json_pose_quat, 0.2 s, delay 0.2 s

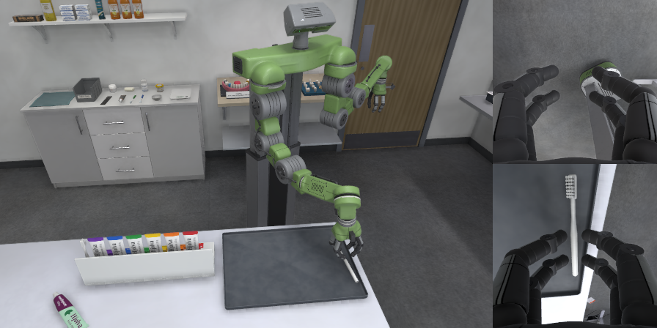R 569 -203 65, 5 13 -99, 39 91 14, 17, tips 18 -16 146, 18 16 147, -18 16 146, -18 -17 147. L -14 648 187, 0 0 -100, 86 -51 0, 40, tips 18 28 147, 18 -28 147, -18 -28 146, -18 28 147. Base. Camera 1089 -971 1005, -70 46 -55, 56 83 -1
{"right": {"position": [0.569, -0.203, 0.065], "rotation": [0.013, 0.203, 0.977, 0.071], "gripper": 0.017, "thumb": [0.018, -0.016, 0.146], "index": [0.018, 0.016, 0.147], "middle": [-0.018, 0.016, 0.146], "ring": [-0.018, -0.017, 0.147]}, "left": {"position": [-0.014, 0.648, 0.187], "rotation": [0.001, 0.868, 0.497, 0.000], "gripper": 0.040, "thumb": [0.018, 0.028, 0.147], "index": [0.018, -0.028, 0.147], "middle": [-0.018, -0.028, 0.146], "ring": [-0.018, 0.028, 0.147]}, "base": [0.000, 0.000, 0.000]}

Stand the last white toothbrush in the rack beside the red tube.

{"right": {"position": [0.569, -0.202, 0.057], "rotation": [0.015, 0.205, 0.976, 0.072], "thumb": [0.018, -0.017, 0.146], "index": [0.018, 0.017, 0.147], "middle": [-0.018, 0.016, 0.147]}, "left": {"position": [-0.015, 0.648, 0.187], "thumb": [0.018, 0.028, 0.146], "ring": [-0.018, 0.028, 0.146]}}
